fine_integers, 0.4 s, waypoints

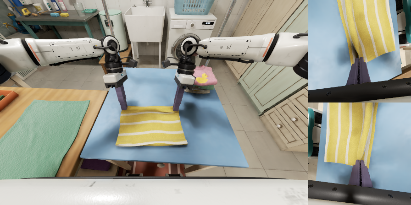R 427 -103 823, -40 12 -91, 91 -2 -41, 2. L 433 144 824, -41 -8 -91, -91 6 41, 2. Base. Head 0 52. Camera 145 0 1228, 61 0 -79, 0 -100 0
42712,-10296,82335,-19838,-19026,2988,236,43346,14440,82362,19075,-19926,-3240,226,0,0,0,12,9093

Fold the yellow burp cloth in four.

42859,-10304,82350,-19840,-19023,2983,1436,43490,14448,82348,19079,-19916,-3246,1426,0,-2,-3,11,9088
